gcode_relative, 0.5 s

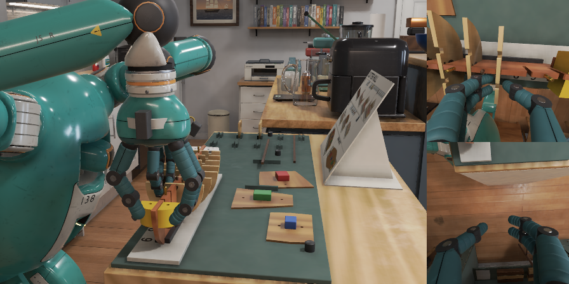R 435 -466 166, 2 1 -100, 100 0 2, 34, tips 0 -26 145, 12 25 146, -12 25 147. L 353 -165 94, 1 8 -100, 1 -100 -8, 15, tips 0 16 145, 12 -16 146, -12 -16 146. Base. Camera 596 -1004 384, -16 96 -23, 99 16 0

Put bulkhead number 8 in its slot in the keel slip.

T1 G91 G1 X0.0 Y0.0 Z0.0 A0.0 B0.0 C0.0 S34.2
T2 G91 G1 X0.9 Y3.1 Z25.2 A0.0 B0.0 C0.0 S17.1
